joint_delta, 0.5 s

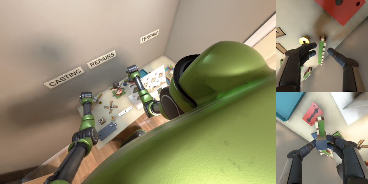R joints 14 11 92 -7 -62 -152, 606 -340 960, 13 16 -98, -80 60 0, 19, tips 0 -18 145, 12 18 146, -12 17 146. L joints -16 27 53 -24 -44 -122, 685 57 868, 9 -21 -97, 91 42 0, 29, tips 0 23 145, 12 -22 147, -12 -23 146. Torso joints 757. Base. Camera 86 -42 1745, 38 -31 -87, -62 -78 0

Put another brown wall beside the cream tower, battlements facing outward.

R500500501500500500485t500512496i500491497m500489496 L497525420467543532490t500495500i500505500m500510500
